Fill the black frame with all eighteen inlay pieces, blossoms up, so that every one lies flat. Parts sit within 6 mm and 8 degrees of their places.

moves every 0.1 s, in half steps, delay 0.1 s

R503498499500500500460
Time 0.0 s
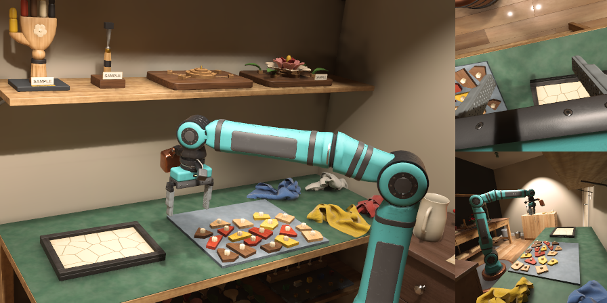C518 R483656596500600500419500442110

R506500506500500500460
R507504514500498500460
R514514533500494500460
R522524555500490500468
R529538580500488500500
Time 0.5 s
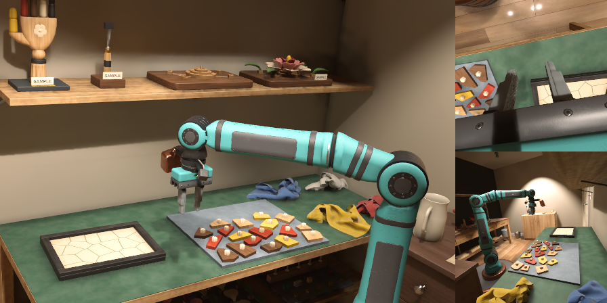C518 R484657599500600500419500441031

R535546601500484500500
R540554616500482500500
R544556621502480501500
R544558623502480501500
R544558623502480501500
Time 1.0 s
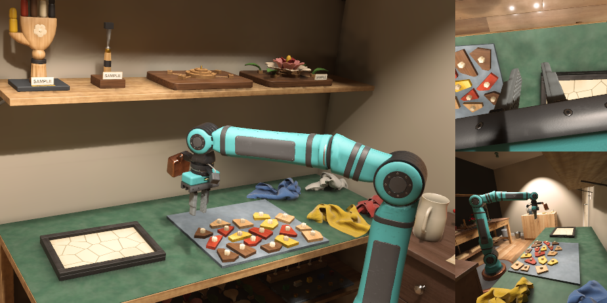C518 R490667619500600499427500432030

R543558625502482501500
R543560625502482501500
R543560625502480501500
R543558625503480499500
R544558623501480498500
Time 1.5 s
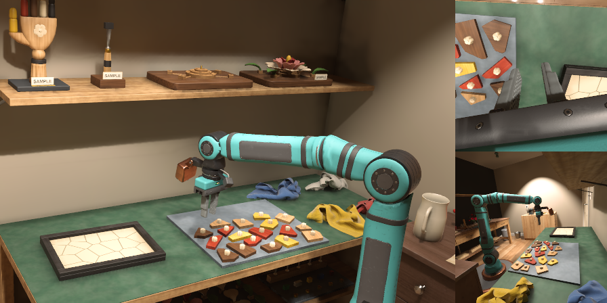C518 R498679643499600499436499423030

R543560625501480498500
R543560625500480500500
R543558625502480501500
R544558623502480501500
R543560622503482499500
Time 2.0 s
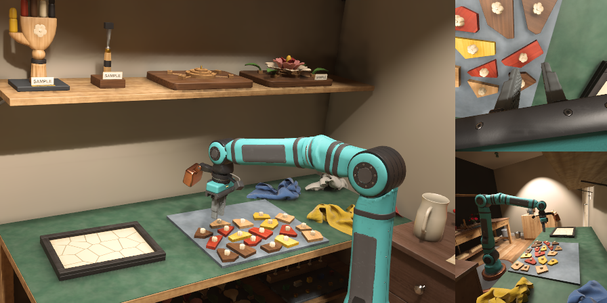C518 R506691668500600499448499415030

R541558617501482498500
R537554609501484498500
R533546593500484500500
R526538574502486501500
R519530552
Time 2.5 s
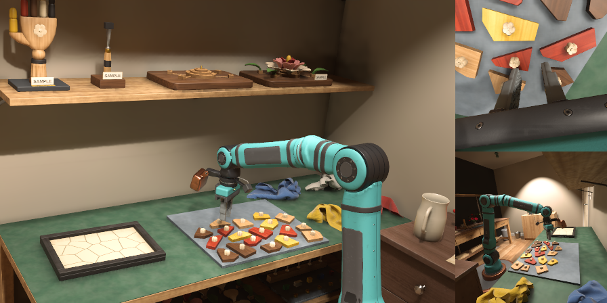C518 R514702690500600499458499409030

R513522535
R509518520
R505518510
R502514504
hold
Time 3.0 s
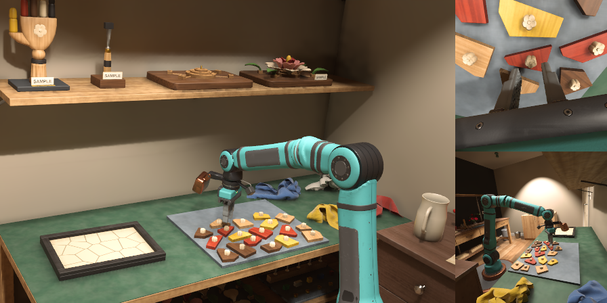C518 R516707696500600500461500408030

R501502498
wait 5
R501496498
hold
hold
R501496498
hold
hold
R501510498
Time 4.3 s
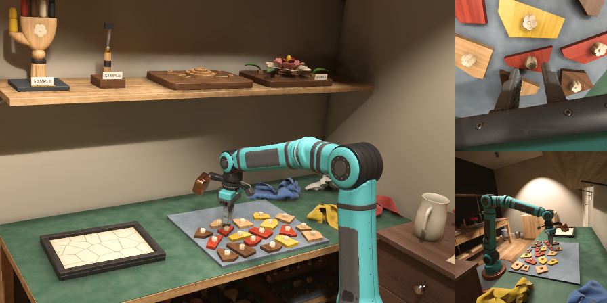C518 R516708696500600500461500408030

R502522497
R502532497
R501532498
R501528498
R501522498
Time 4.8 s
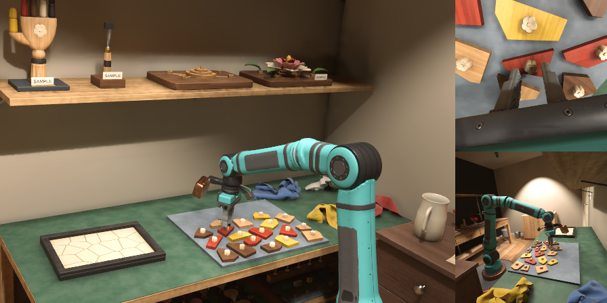C518 R516712695500600500461500408030

R501516498
R501510498
hold
hold
hold
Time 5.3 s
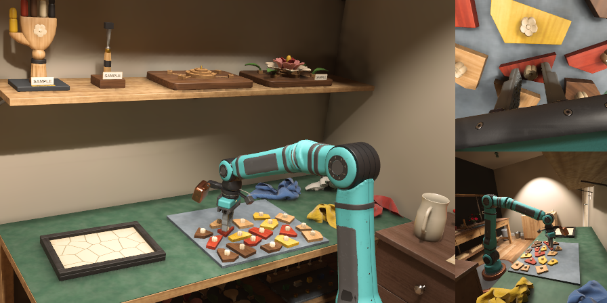C518 R516715695500600500461500408030

R501498498500500500470
hold
hold
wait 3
R500486500
R498474499
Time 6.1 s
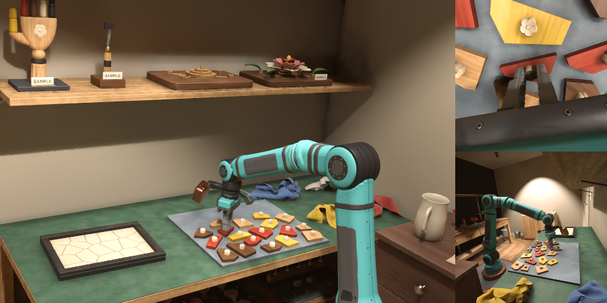C518 R516716695500600500461500408017

R492456495500504500500
R477444488500510500500
R453442477500522500500
R427446465500534500500
R397458453500548500500
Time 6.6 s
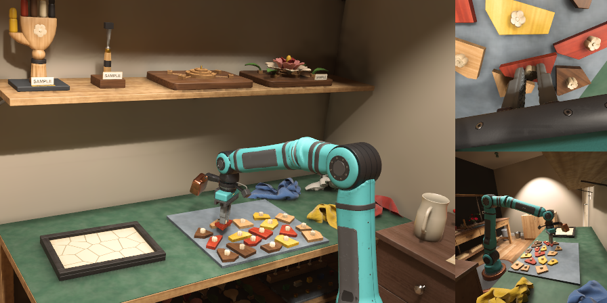C518 R512707694500600500454500411017

R377468443500556500500
R365478437500562500500
R361486435500564500500
R360492434500566500500
R358494435501566503500
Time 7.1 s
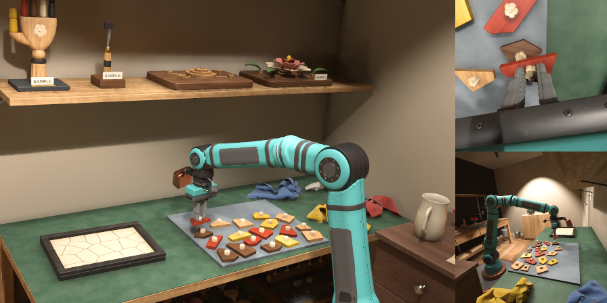C518 R487702683501600500424500435017

R358498435499566502500
R360498434499566502500
R360498434500566500500
R360496434500566500500
R358498435500566500500
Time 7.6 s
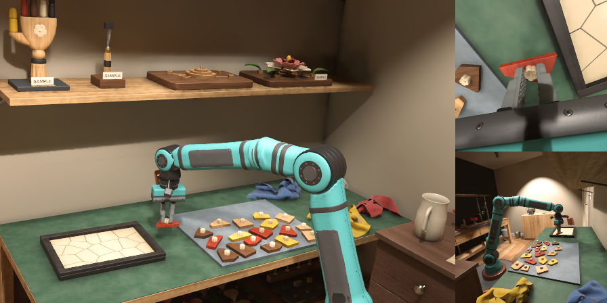C518 R459702670501600500403501475017

R360498436499566502500
R360498436499566502500
R361498435501566503500
R361496435500566500500
R360496434500566500500
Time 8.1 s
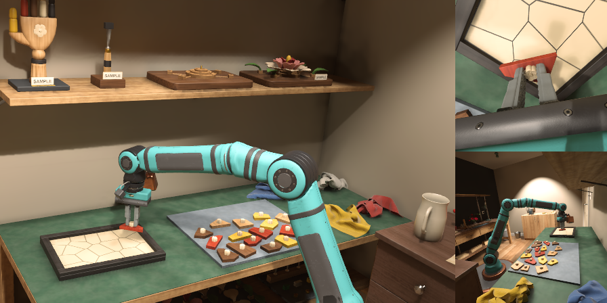C518 R431702658500600500402500520017

R358496435499566502500
R360498436499566502500
R360500436499566502500
R363502436499564502500
R371506438500560500500
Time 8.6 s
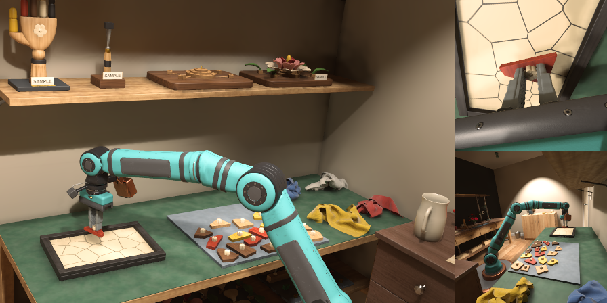C518 R403702646500600500420500560017

R385508445500554500500
R406512454500544500500
R427516465499536502500
R450520475499524502500
R469522485499516502500
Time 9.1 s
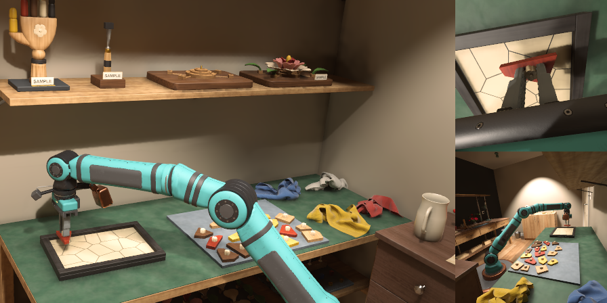C518 R382705636501600500444500583017

R484522492
R493518496
R498512499
hold
hold
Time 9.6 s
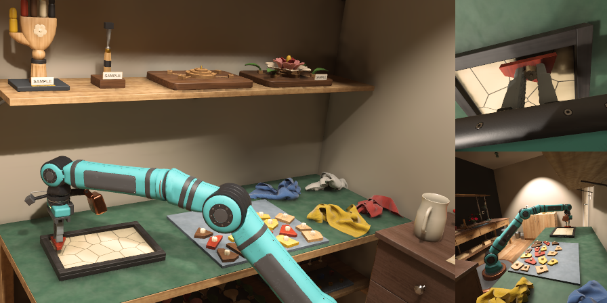C518 R379709635500600500449500586017

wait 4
R504494500
hold
hold
R506498499502504501500
R506504499502506501500
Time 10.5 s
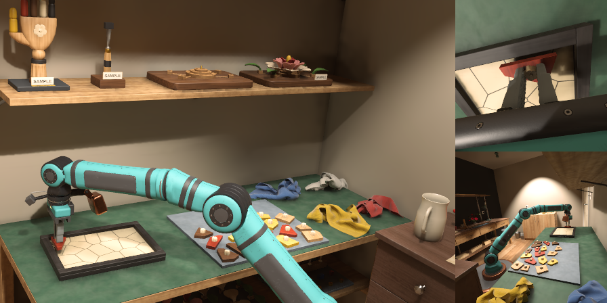C518 R379709635500600500449500586017

R506510499500504500500
R503516499500500500500
R503518499
R503516499500498500500
R503510499
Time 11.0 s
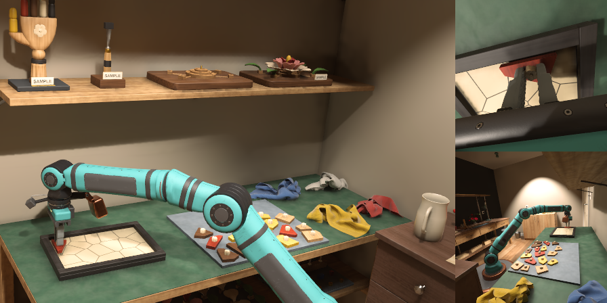C518 R380712635500600500450500586017

R503506499
hold
R503500499
hold
hold
R500496500
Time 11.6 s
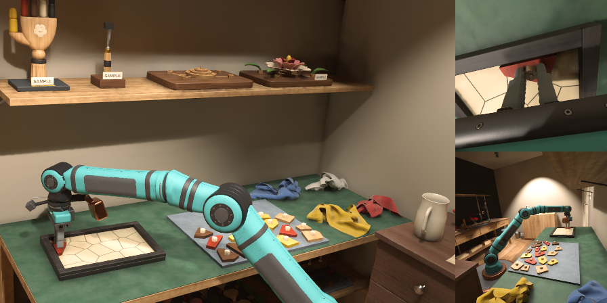C518 R380714635500600500449500586017

hold
hold
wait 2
R503496499500500500513
hold
hold
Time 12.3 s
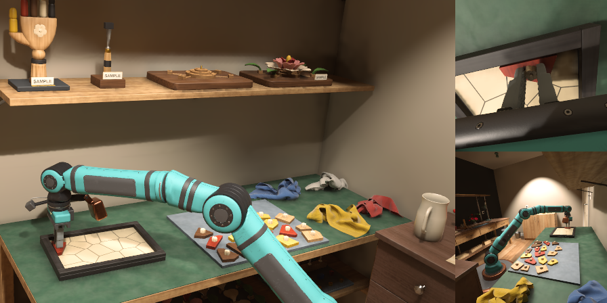C518 R379714635500600500449500586025

hold
R501490498
R501478498
R508466503
R518460509
R536460521
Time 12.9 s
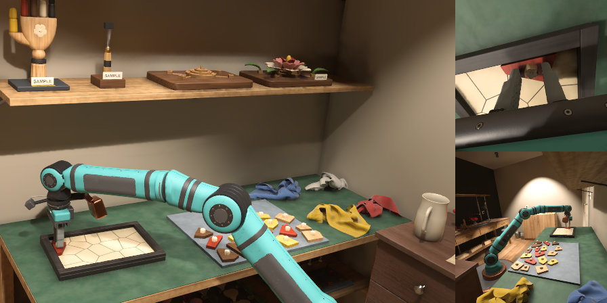C518 R379712635500600500449500586030

R561464534500502500500
R586470551500504500500
R609476563500506500500
R626482571
R634488576500506500500
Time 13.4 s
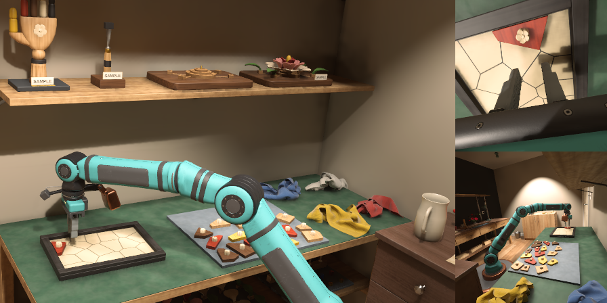C518 R391706642500600500451500587030

R637492576500506500500
R638494577500506500500
R637496579500506500500
R637496579500506500500
R637496579503506499500
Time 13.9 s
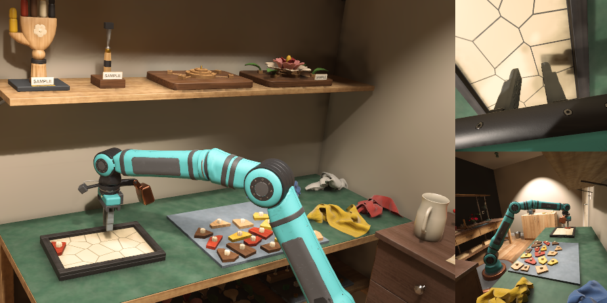C518 R417705657500600499454500589030

R637496579503506499500
R638496577501506498500
R638496577501506498500
R636498577500506500500
R636498577500506500500
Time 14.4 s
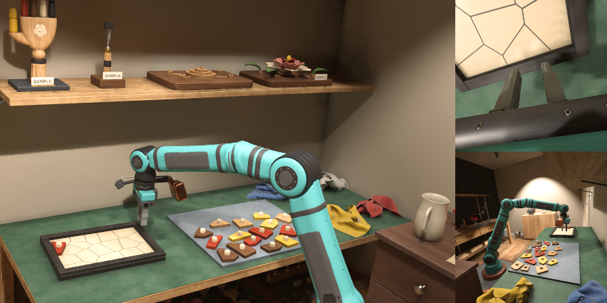C518 R444705673500600500458500591030

R637496579500506500500
R637496579501506498500
R637496579501506498500
R637498579501506498500
R637496579501506498500
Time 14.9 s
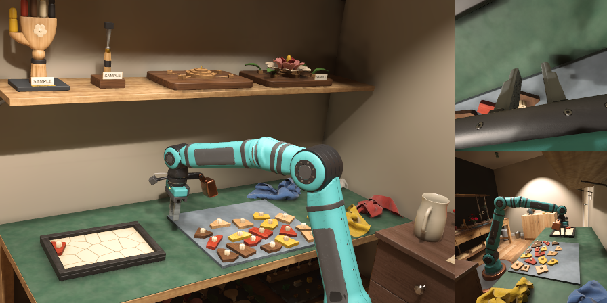C518 R470705688500600500461500592030

R637496579501506498500
R636496577501506498500
R636498577500506500500
R636498577500506500500
R637498579500506500500
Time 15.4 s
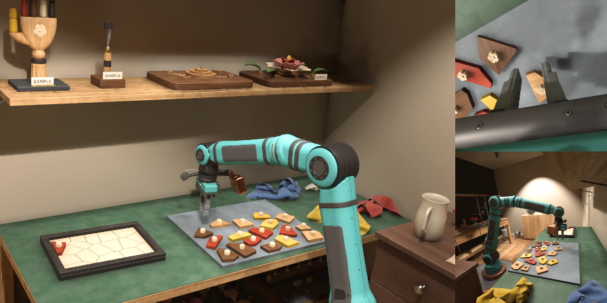C518 R496705703500600500465500594030

R637496579501506498500
R637496579503506499500
R636498577501506498500
R636500577501506498500
R631502574501506498500
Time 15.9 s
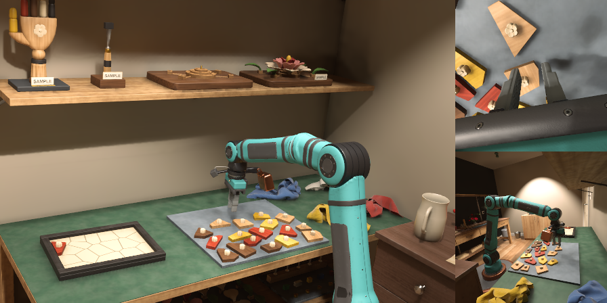C518 R523705719499600500469500595030

R620504568501508498500
R603506559
R582510546
R561512534
R541514521
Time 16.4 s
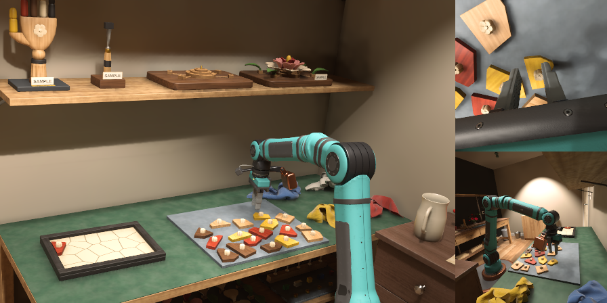C518 R546706732500600500473500596030

R523516512
R511518505
R504516500
hold
hold
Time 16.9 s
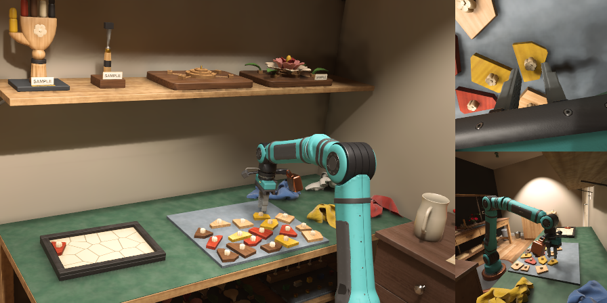C518 R551710735500600500473500596030

hold
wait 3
R498498496
hold
hold
hold
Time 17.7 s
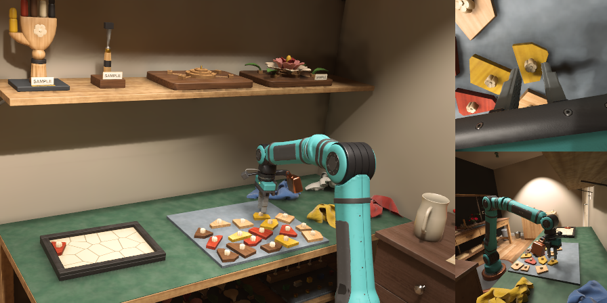C518 R551711735500600500473500596030

hold
R499508497
R499516497
R499524497
R499522497
R499516497
R499510497
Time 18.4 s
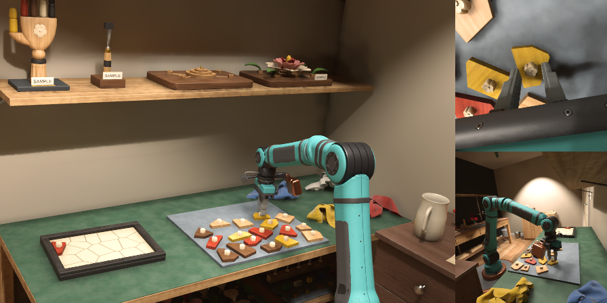C518 R551714735500600500473500596030

hold
hold
hold
R498498499502500501470
hold
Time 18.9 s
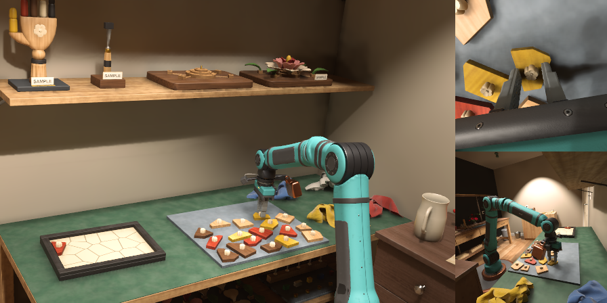C518 R551716735500600500473500596030

hold
R501496498500500500500
hold
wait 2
R499486497
R498472496
